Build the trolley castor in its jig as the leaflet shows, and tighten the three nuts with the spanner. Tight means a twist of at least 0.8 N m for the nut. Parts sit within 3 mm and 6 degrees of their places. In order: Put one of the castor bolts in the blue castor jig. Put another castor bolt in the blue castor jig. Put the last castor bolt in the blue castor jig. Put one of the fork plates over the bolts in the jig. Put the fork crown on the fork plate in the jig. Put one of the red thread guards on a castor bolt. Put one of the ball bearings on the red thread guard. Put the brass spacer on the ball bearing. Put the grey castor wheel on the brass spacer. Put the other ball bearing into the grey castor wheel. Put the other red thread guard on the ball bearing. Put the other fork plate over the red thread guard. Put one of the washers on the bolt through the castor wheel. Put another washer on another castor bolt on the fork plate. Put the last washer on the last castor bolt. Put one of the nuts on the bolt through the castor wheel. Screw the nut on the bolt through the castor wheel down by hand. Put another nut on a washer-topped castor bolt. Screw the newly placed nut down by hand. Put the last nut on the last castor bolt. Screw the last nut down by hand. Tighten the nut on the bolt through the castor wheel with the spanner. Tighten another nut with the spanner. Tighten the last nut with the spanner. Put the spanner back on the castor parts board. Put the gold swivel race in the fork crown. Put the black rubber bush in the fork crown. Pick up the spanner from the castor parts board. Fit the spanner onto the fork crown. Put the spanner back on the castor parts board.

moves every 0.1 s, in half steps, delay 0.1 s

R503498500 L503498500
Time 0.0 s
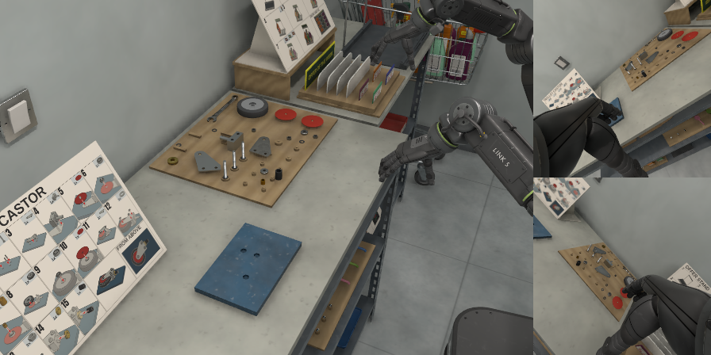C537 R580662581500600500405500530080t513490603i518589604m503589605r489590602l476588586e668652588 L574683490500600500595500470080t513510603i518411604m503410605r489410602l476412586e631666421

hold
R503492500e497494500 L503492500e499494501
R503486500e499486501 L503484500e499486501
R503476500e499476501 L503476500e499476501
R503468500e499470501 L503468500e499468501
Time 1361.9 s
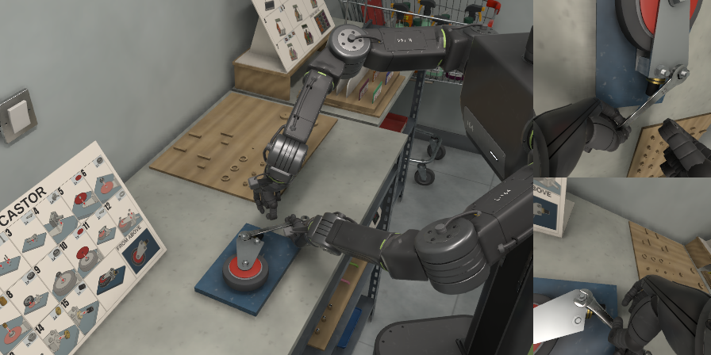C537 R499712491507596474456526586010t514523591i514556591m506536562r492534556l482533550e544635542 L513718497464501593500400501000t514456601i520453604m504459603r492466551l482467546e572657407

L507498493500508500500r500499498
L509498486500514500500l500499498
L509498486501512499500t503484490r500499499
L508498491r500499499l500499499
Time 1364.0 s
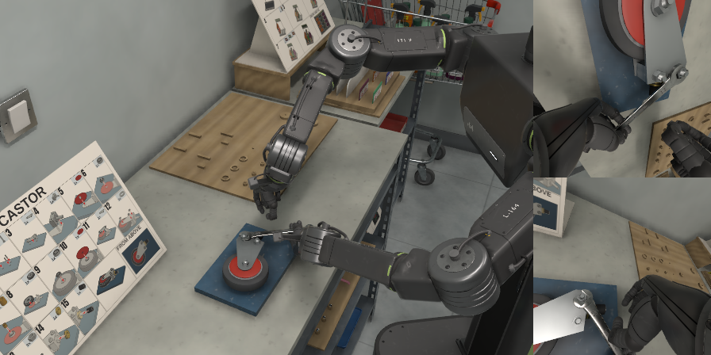C537 R499712491507596474456526586010t514523591i514556591m506536562r492534556l482533550e544635542 L515718491485500599500400500000t513455600i520453604m503459603r492464547l482465543e578666404

hold
L504500489500508500500
L505500482500514500500
L504498483
hold
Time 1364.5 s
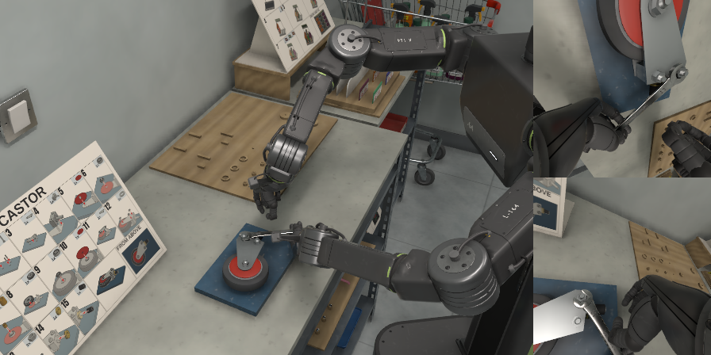C537 R499712491507596474456526586010t514523591i514556591m506536562r492534556l482533550e544635542 L516718490489500599500400500000t513455600i520453604m503459603r492464547l482465543e578666404

L503500492
hold
hold
L504500483499508499500
L504498475499516499500
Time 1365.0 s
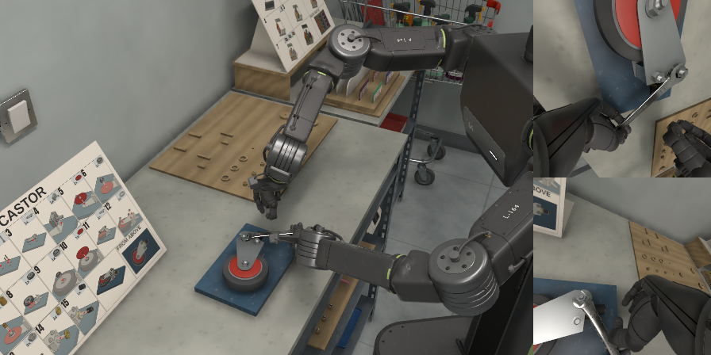C537 R499712491507596474456527586010t514523591i514556591m506536562r492534556l482533550e544635542 L516718490491500600501400500000t513455600i520453604m503459603r492464547l482465543e578667404

hold
L503500482500508500500
L504500486
hold
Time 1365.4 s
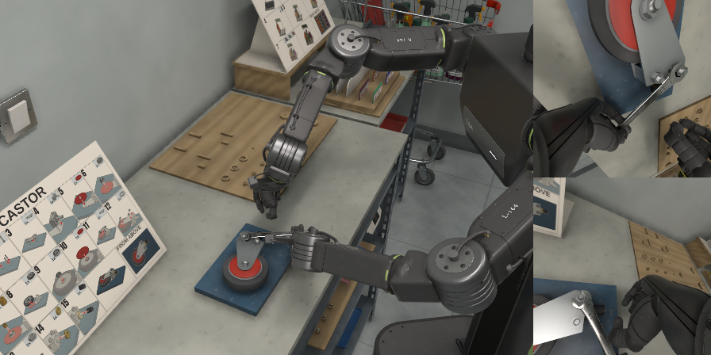C537 R499712492507596474456527586010t514523591i514556591m506536562r492534556l482533550e544635542 L516718488498500600500400500000t513455600i520453604m503459604r492464547l482465543e577667405

hold
L503500497500490500500
L504500507500482500500
L502498514500474500500m501509494
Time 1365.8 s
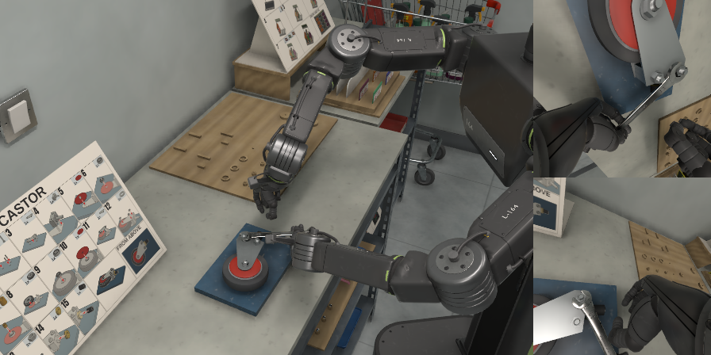C537 R499712491507596474456527586010t514523591i514556591m506536562r492534556l482533550e544635542 L516718489496500600500400500000t513455600i520453604m503459603r492464547l482465543e578667405

L502498517500474500500
L502498514m500509495
hold
L500498506i497512495
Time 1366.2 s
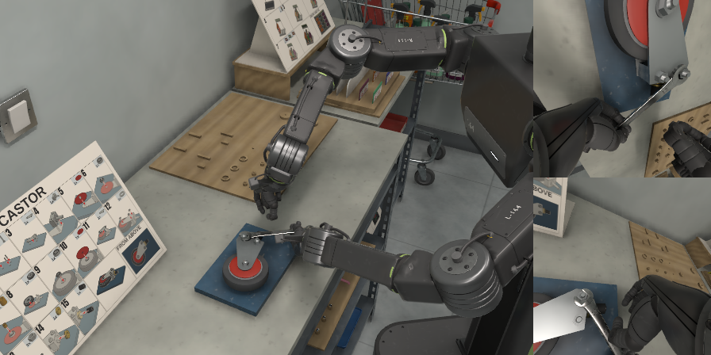C537 R499712491507596474456526586010t514523591i514556591m506536562r492534556l482533550e544635542 L516718491483500599501400500000t515455600i520452604m506460603r492464547l482465543e578666403

L500498503499498499500
hold
hold
hold
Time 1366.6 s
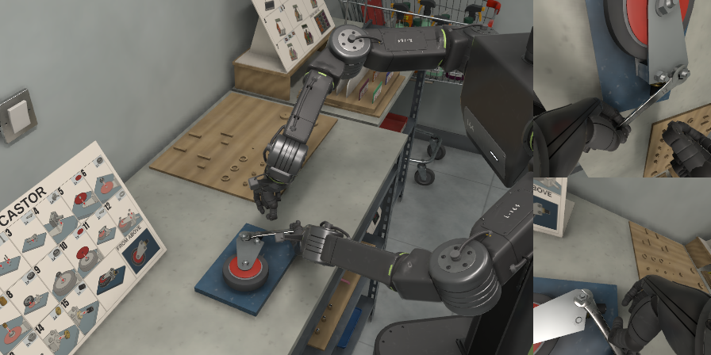C537 R499712491507596474456526586010t514523591i514556591m506536562r492534556l482533550e544635542 L515718491482500598500400500000t515455600i520452604m506460603r492464547l482465543e578666403

L502500493500506500500
L502500487500514500500
L504500480500518500500
L503498479500520500500
L503498476500520500500
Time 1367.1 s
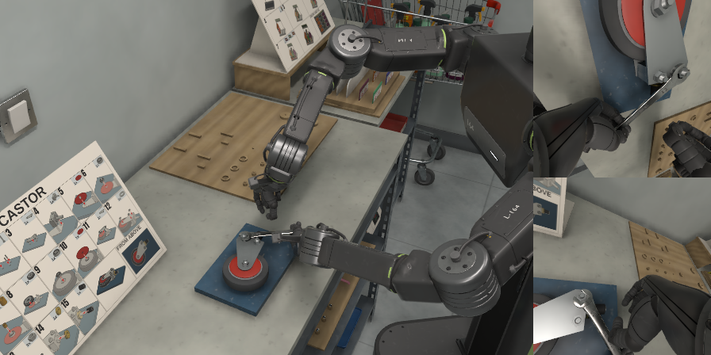C537 R499712491507596474456526586010t514523591i514556591m506536562r492534556l482533550e544635542 L516718490488500599500400500000t515455600i520452604m506460603r492464547l482465543e578667404

L503498473500520500500
hold
Lt501484490
hold
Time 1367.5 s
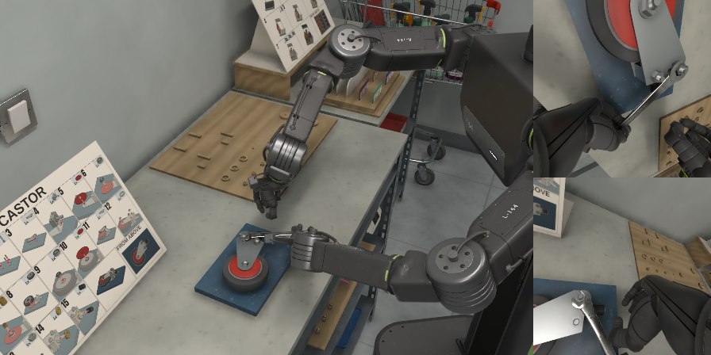C537 R499712492507596474456527586010t514523591i514556591m506536562r492534556l482533550e544635542 L516718488500500600500400500000t515455600i520452605m506459604r492464547l482465543e577668405

L502500485
hold
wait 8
L502500493499494501500
L503500500499486501500
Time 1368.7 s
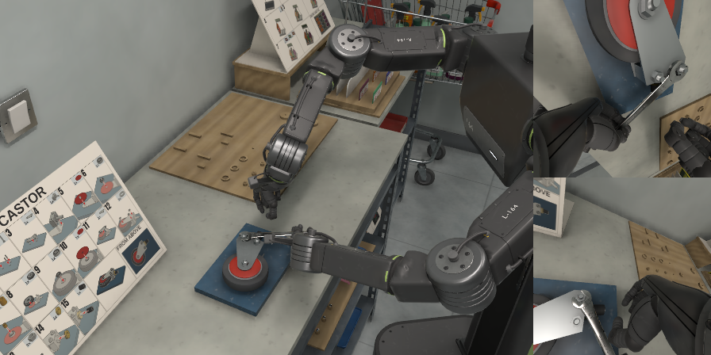C537 R499712491507596474456527586010t514523591i514556591m506536562r492534556l482533550e544635542 L516718488500500600500400500000t515455600i520452605m506459604r492464547l482465543e577668405

L502500506499480501500
L501500510499480499500
L499500514499480499500
L499498517500480500500
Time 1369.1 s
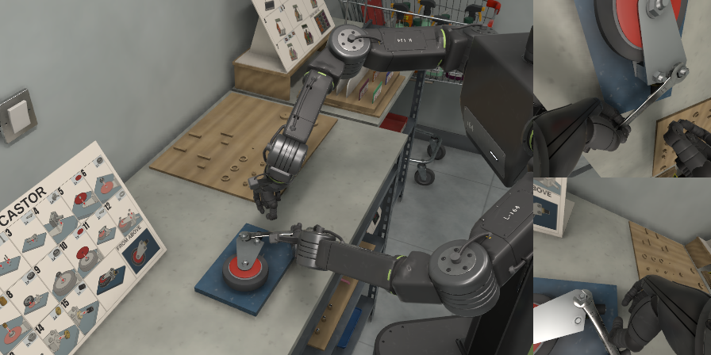C537 R499712491507596474456526586010t514523591i514556591m506536562r492534556l482533550e544635542 L516718489490500600500400500000t515455600i520452605m506460603r492464547l482465543e578667404

L501498513
L502498509500492500500
hold
hold
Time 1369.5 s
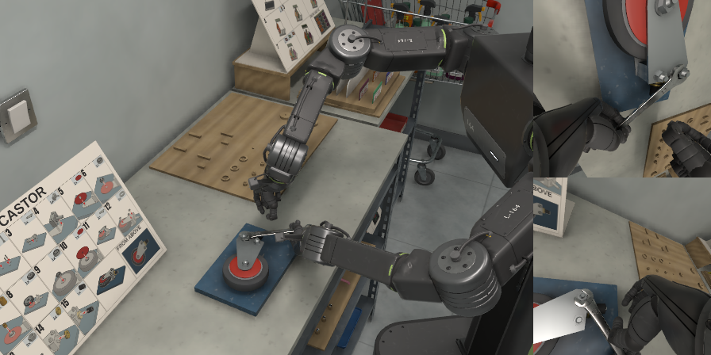C537 R499712491507596474456526586010t514523591i514556591m506536562r492534556l482533550e544635542 L515718492482500598500400500000t515455600i520452604m506460603r492464547l482465543e578666404

hold
R506500498499508501500t500498499i500501500e502496487
R512500492499516501500e504490478
R515502487499524501500t500499500e506490468
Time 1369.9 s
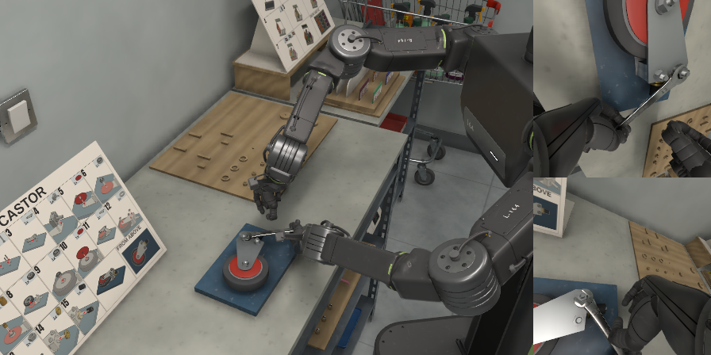C537 R499712491506596474457526586011t514523591i514556591m506536562r492534556l482533550e544635542 L515718492481500598500400501000t515455600i520452605m506460603r492464547l482465543e578666404

R518504487499530501500
R518510487499534501500
R518514487499536501500
R515516490499532501500
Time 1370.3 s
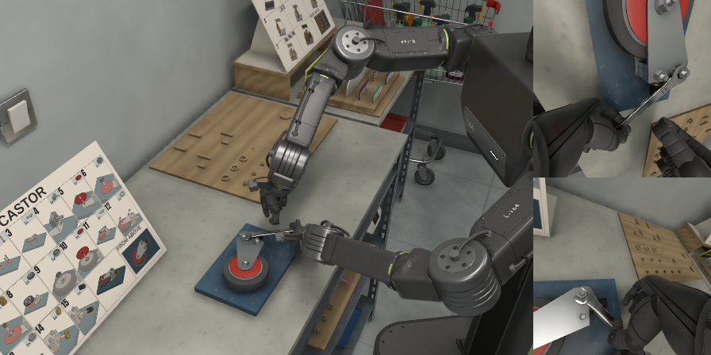C537 R502713488501596472472527592012t514522591i514557591m506536562r492534556l482533550e545634537 L515718492481500598500400500000t515455600i520452604m506460603r492464547l482465543e578666404

R513514494499526501500
R509510498
R506504500
R503500503501502501500
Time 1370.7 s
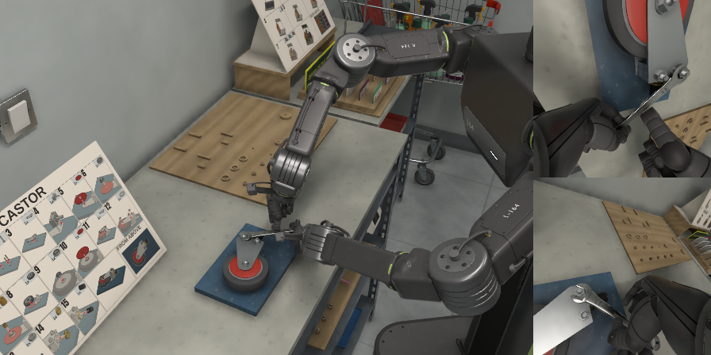C537 R503716486496596472487528595012t514522591i514557591m506536562r492534556l482533550e545637534 L515718492481500598500400500000t515455600i520452605m506460603r492464547l482465543e578666404

hold
hold
hold
R503506500e500516500
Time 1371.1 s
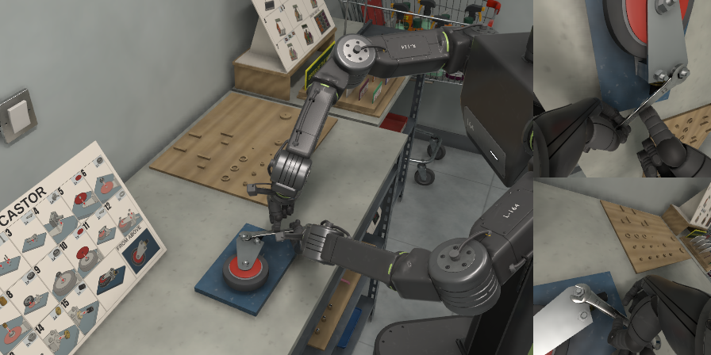C537 R503716486495596472488527596012t514522591i514557591m506536562r492534556l482533550e545637534 L515718492481500598500400500000t515455600i520452605m506460603r492464547l482465543e578666404

R503514500e501522499
R503520500e501528499
R503520500e502526496
R503516500e503522500
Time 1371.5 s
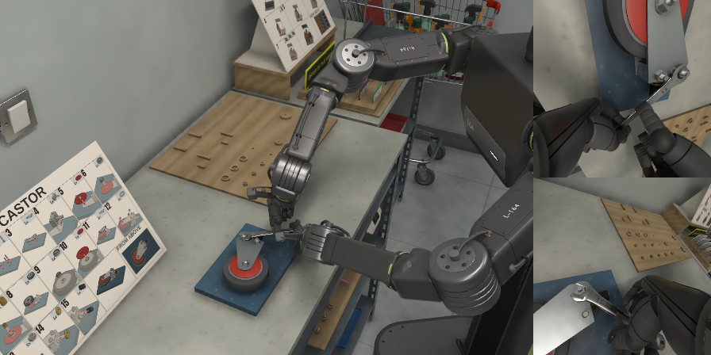C537 R503719486495596472488527596012t514522591i514557591m506536562r492534556l482533550e545640534 L515718492481500598500400501000t515455600i520452605m506460603r492464547l482465543e578666404

R504512502
hold
hold
hold
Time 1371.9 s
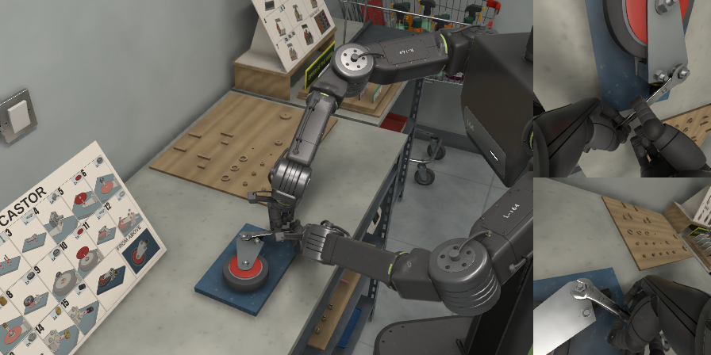C537 R503721486495596472488527596012t514522591i514557591m506536562r492534556l482533550e545642534 L515718492481500598500400500000t515455600i520452605m506460603r492464547l482465543e578666404

Rt500503500i500498500
Rt500505500i500495500
hold
Ri500495500
Ri500495500
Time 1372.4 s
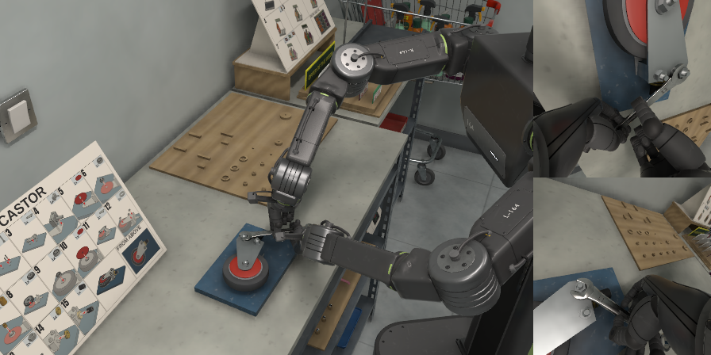C537 R503721486495596472488527596006t514526591i515553591m506536562r492534556l482533550e545642534 L515718492481500598500400500000t515455600i520452605m506460603r492464547l482465543e578666404

Rt500497500i501495500
Ri501495500
Rt500501499i500499499
Rt501505498i501497497m500500498r500500498l500500499
Rt501508497i501494496m500500497l500500498
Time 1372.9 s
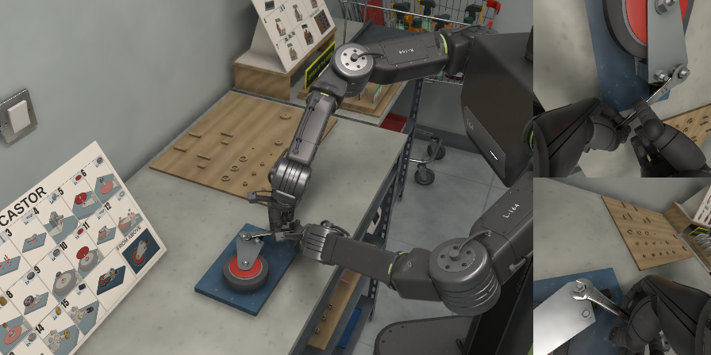C537 R503721486495596472488527596004t514525590i515548592m506536562r492534556l482533550e545642534 L515718492481501598500400501000t515455600i520452605m506460603r492464547l482465543e578666404

Rr500500497l501500498
Rm500500497l501500498
Rt501507498i501493498r500500498l501500498
Ri501493497m500500497r500500498l500500498
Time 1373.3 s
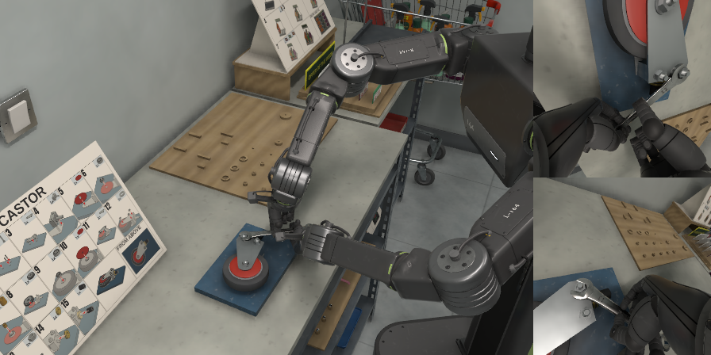C537 R503721486495596472488527595002t515527590i515548591m506536558r492534553l483533547e545642534 L515718492481500598500400500000t515455600i520452605m506460603r492464547l482465543e578666404

Rt501507497r500500498l500500498
hold
Rm500500498r499500498l500500498
hold
Lt501488493i498509496m499506496
Rm500501498r500501498l500501499 Lt500496498i499503499m499502499
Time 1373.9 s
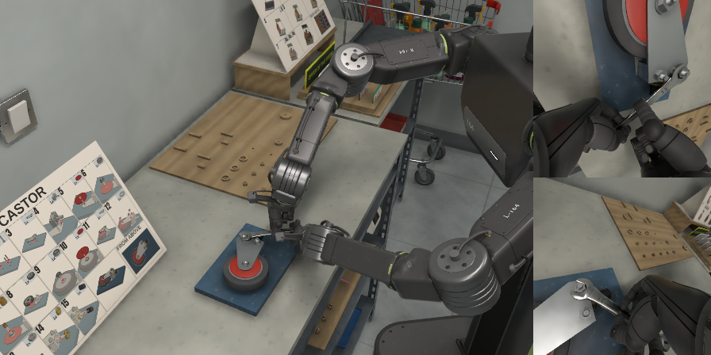C537 R503721486495596472488527595002t515527590i515547591m506536554r491534549l482533544e545642534 L515718492481500598500400500000t515455600i520452605m506460603r492464547l482465543e578666404

Lt499500500i500499500m500499500
Lt499501500m500499500
Lt499502500i500499500m500498500
Lt499503500i500499499m500497500
Lt499509502i500496500m501491501r500501501l500500501
Lt498515503i500495500m501487502r500501504l500500502
Lt497516504i500497500m500489502r500501504l501502504
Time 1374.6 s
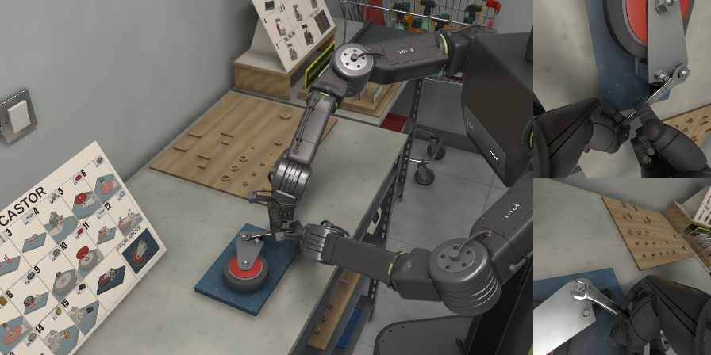C537 R503721486495596472488527595003t515527590i515547591m506537553r492535548l482534543e545642534 L515718492481500598500400500000t516458600i520447605m506457603r492465547l481465543e578666404

Lt498511502i499500500r500501507l501503504
L501498501t499509502i500502500m499498501l500501504
Lt499508502r500501505l500500503
Lt500507501r500500504
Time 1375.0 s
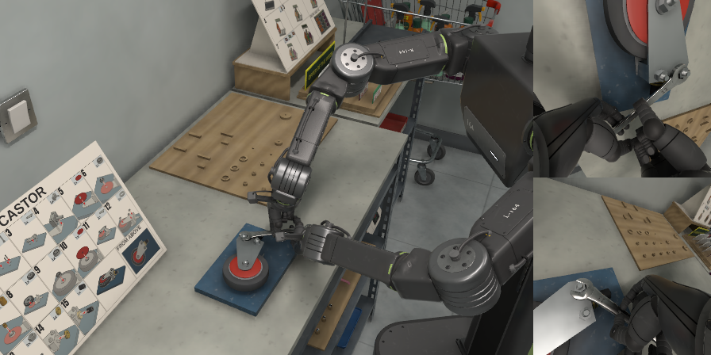C537 R503721486495596472488527595003t515527590i515547591m506537553r492535548l482534543e545642534 L515718492481501598500400501014t513472603i520445605m506446605r492466554l482467548e578666404

Lt500505501
Lr499499501
Lt501503501
L503498500i500499500
L503498495t502502500
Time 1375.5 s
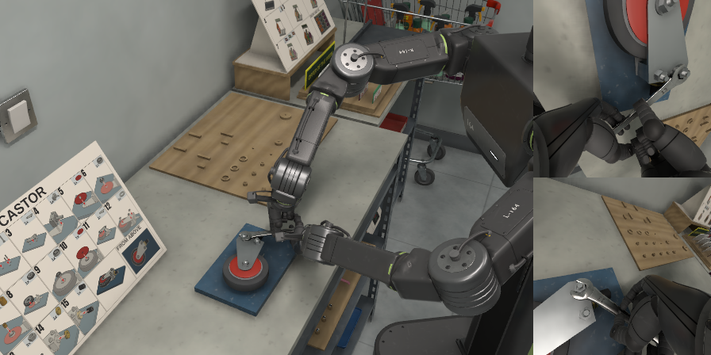C537 R503721486495596472488527595003t515527590i515547591m506537553r492535548l482534543e545642534 L515718492481501598500400501019t511478605i520446605m505445605r491466558l482467550e578666404

L505500488t502501500r500500499
L505502482
L506506479t502498500i500501500m500501500r501500498
L507506478t501494499i499501500m500502499
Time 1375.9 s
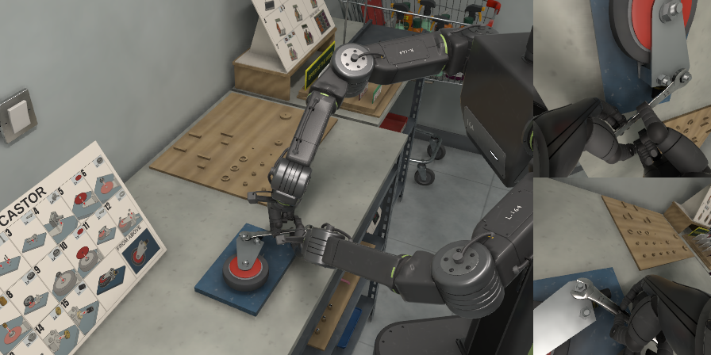C537 R503721486495596472488527595003t515527590i515547591m506537553r492535548l482534543e545643534 L516718489481501598500400501021t513479605i520445605m505445605r491466557l482467550e579666403

L506508476t501488497i499503499m500505498r500500497l500500499
L506504471t501485495i499506498m499507497l501500498
L508502466t499502501i500500501m500499501r499500500l500500501
L509500465r500500501l500500501
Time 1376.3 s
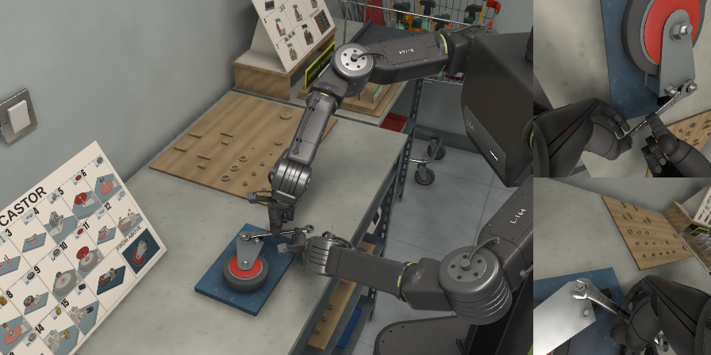C537 R503721486495596472488527595003t515527590i515547591m506537553r492535548l482534543e545642534 L516720484481501598500400501003t514466602i519450604m505451603r491466554l482467549e581667400

L510500469
L508498479
hold
Lt500501500
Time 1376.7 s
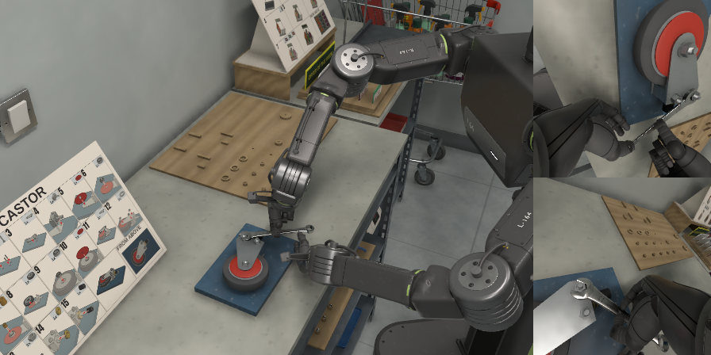C537 R503721486495596472488527595003t515527590i515547591m506537553r492535548l482534543e545642534 L518720479481500598500400500015t512474605i520446606m505447605r492466555l482467550e584667397

hold
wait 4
R504498504500496500500 Lt500499500i500501500
R504498507500492500500
R506496510500490500500
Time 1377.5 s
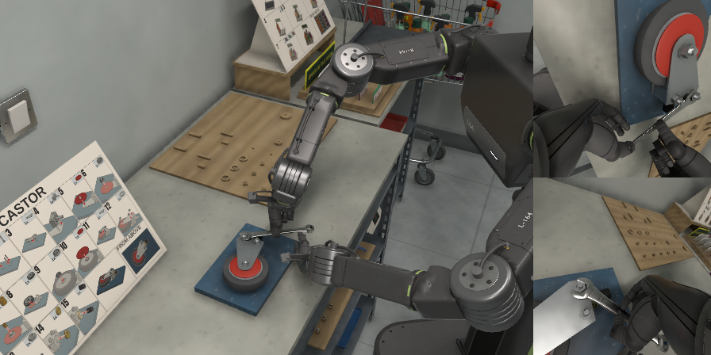C537 R504721486495596472487527595003t515527590i515547591m506537553r492535548l482534543e545642534 L518720479481500598500400500015t512475605i520447606m505447605r492466555l482467550e584667397

R511494512501492499500t500508496i501494497r500501499l500501500e499484508
R516492515500494497500e497480508 L501496501
R519490515502496496500e500480506
R519490515e499482511 L501496501
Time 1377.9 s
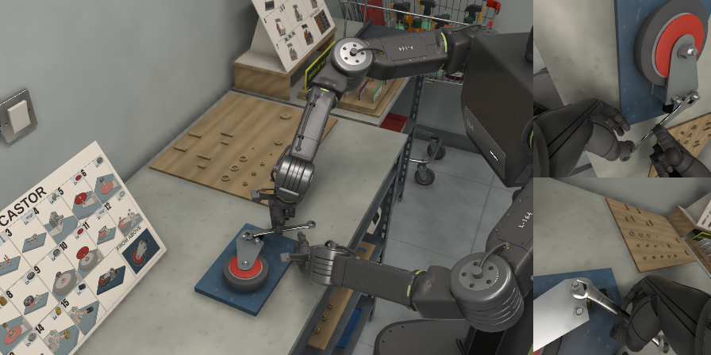C537 R505721488498596472482527595003t515527590i516547591m506537553r492535547l482535543e545640536 L518720479481500598500400500014t512474605i520447606m505447605r492466555l482467550e584667397

R516488515502496496500e499484511 L503496503
R513488518502486496500 L504496504500494500500
R509490519500476497500 L508496509500488500500
R507494523499468499500 L511496512500480500500
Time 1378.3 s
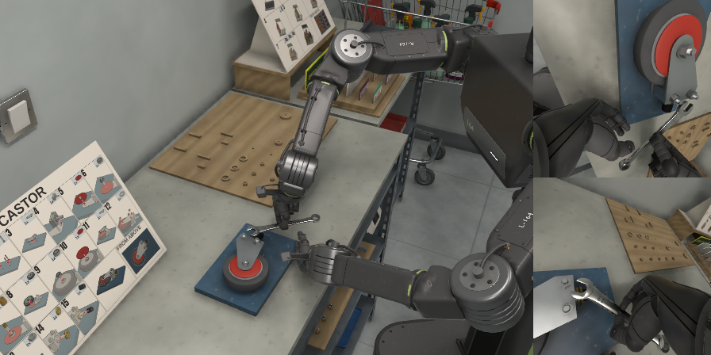C537 R508719491501596473478526594002t514527591i516547591m506537553r492535547l482535543e544636539 L518719479479500598500400500014t512474605i520447606m505447605r492466555l482467550e584666396

R504496523500466500500 L515496516500476500500e498474491
R501496526500464500500 L516498521500472500500e485460498
R499498523500464500500 L515498526500470500500
R496500520500464500500 L518498535501468499500
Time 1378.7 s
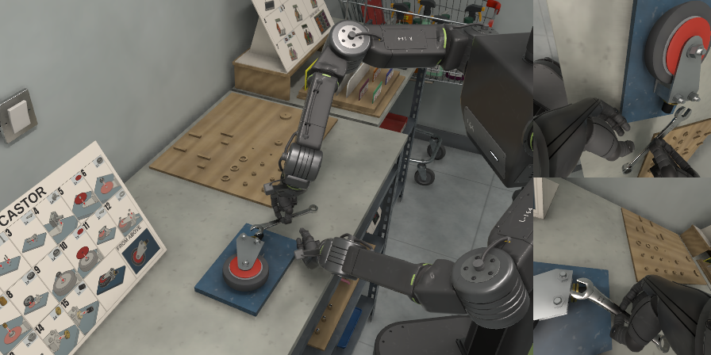C537 R508718494507596474459527587002t514527591i516547591m506537553r492535547l482535543e544633544 L519719482465500594500400500014t512474605i520447606m505447605r492466555l482467550e584662395

R495500518500466500500 L518496535501466499500e401350587
R492500515500464500500e498500515 L511494528500464500500e407360612
R489500515500464500500e499506523 L504498520497460500500e433408602
R488500511500464500500 L501500523496460501500e455454585
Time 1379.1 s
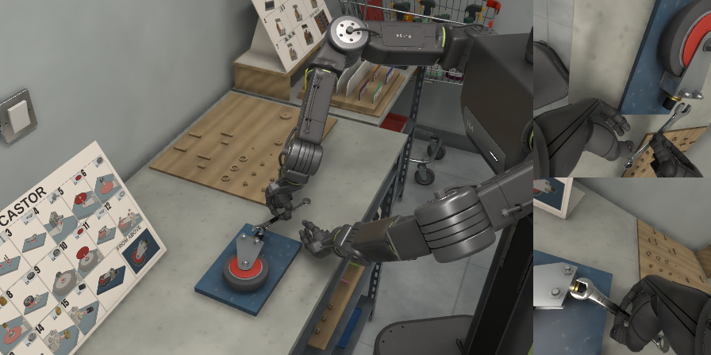C537 R507719497513596476441527576002t514527591i516547591m506537553r492535547l482535543e543632549 L521718488447499585500400498014t512474605i520447606m505447605r492466555l482467550e570641407

R488500505500466500500 L502502530497460500500e466484573
R487502501499466501500e499514517 L502504536497462500500e472502565
R487502501499466501500e499518517 L502504538499464499500e477516558
R490502498499476501500e499520511 L499504538499468499500e482520546
